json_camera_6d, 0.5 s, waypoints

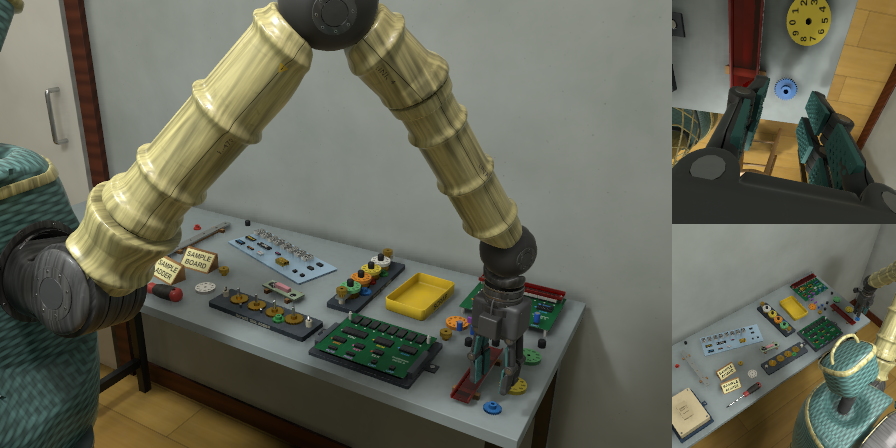R 269 252 1070, 1 92 38, 77 24 -59, 41. Base. Camera 715, 0 -93 -38
{"arm": {"position": [0.269, 0.252, 1.070], "rotation": [0.634, -0.299, 0.713, 0.774, 0.237, -0.588], "gripper": 0.041}, "base": [0.000, 0.000, 0.000]}

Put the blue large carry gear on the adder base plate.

{"arm": {"position": [0.271, 0.302, 1.091], "rotation": [0.693, -0.279, 0.664, 0.721, 0.260, -0.643], "gripper": 0.016}, "base": [0.000, 0.000, 0.000]}
